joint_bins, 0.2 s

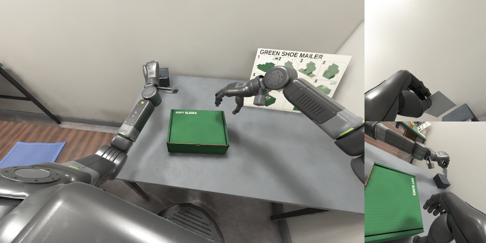R joints 74 23 -73 77 92 -59 -30, 537 5 171, 2 8 -100, 24 97 8, 60, tips 15 9 124, 21 85 125, 4 84 125, -12 85 121, -27 87 109. L joints 27 20 -9 79 -60 -30 78, 675 400 183, 78 37 -51, -46 -23 -86, 0, tips 16 -42 124, 22 -52 126, 4 -52 125, -12 -49 120, -28 -49 109. Torso joints 320. Base. Head 20 51. Camera 76 27 624, 57 22 -79, 35 -94 -1

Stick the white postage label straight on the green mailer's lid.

128 128 128 127 128 128 128 160 128 128 128 128 128 128 128 128 128 128 128 128 128 128 128 108 144 122 176 182 100 88 0 128 128 128 128 128 128 128 128 128 128 128 128 128 128 128 128 128 128 128 128 128
